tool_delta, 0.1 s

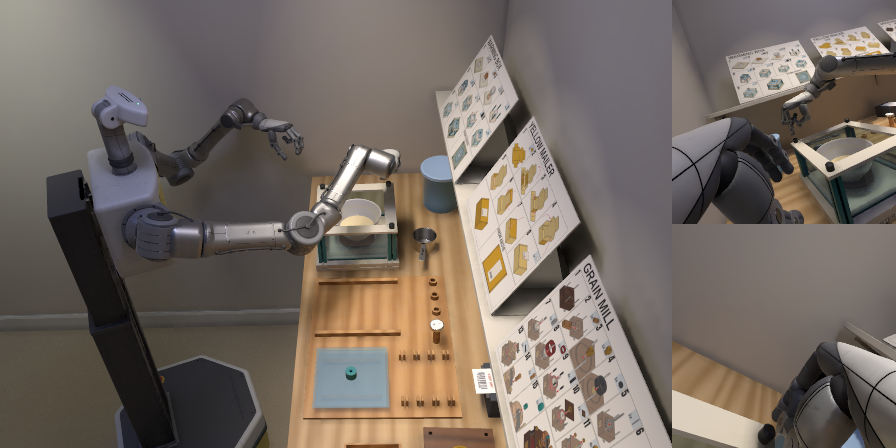R 98 1228 1765, 8 95 31, 26 -32 91, 0, tips 23 48 87, 19 51 134, 6 47 80, -11 43 71. L -231 1196 1881, 37 83 -42, -89 44 9, 40, tips 14 -23 134, 26 -79 135, 7 -79 135, -11 -43 71. Base. Camera 1432, -4 63 78, 100 6 0

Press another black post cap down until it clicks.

R495498512500499500500t500501501i500501501m500500500r500500500 L500500500500500500501t500499500m500500500r500500500 B500500500
